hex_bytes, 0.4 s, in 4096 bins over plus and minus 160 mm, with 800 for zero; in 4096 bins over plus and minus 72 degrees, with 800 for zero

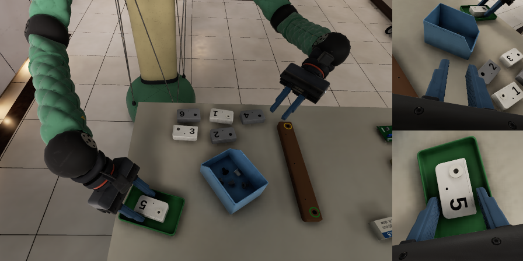R -103 548 182, 55 82 -18, -30 0 -95, 52. L 236 439 395, -62 47 -63, -71 -1 70, 25. Camera 569, 3 80 60, 100 -4 0

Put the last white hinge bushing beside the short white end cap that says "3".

80E7CB67080E7D08E686D84C7FB9037FD72481AC59
